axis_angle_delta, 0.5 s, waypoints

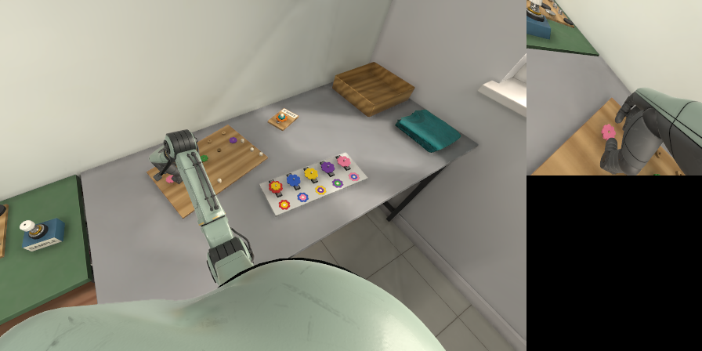R 420 548 37, 0 0 -100, 19 98 0, 20, tips 22 29 129, 23 84 131, 8 53 90, -13 48 79. Base. Head 24 54. Camera 97 30 741, 54 24 -81, 41 -91 0

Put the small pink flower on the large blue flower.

position: 0.0 0.5 -2.1; rotation: -0.02 0.03 1.00 0.5; gripper: 2.1; thumb: 0.0 0.0 0.0; middle: 0.0 0.0 0.0; ring: 0.0 0.1 0.0
